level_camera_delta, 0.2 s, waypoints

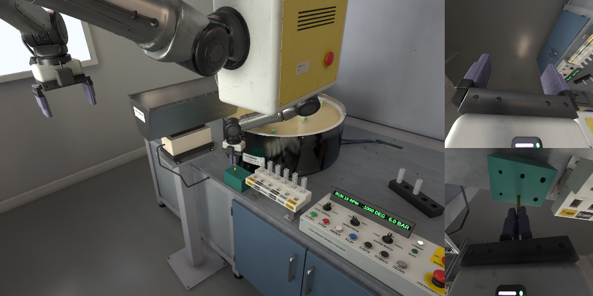R 18 710 1161, 0 100 0, 87 0 -49, 5. L -390 224 668, 0 100 0, 72 0 69, 94. Base. Camera 858, -3 48 88, 100 6 0

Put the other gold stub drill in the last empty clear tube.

R506446496500500500495 L500500500 B500500500
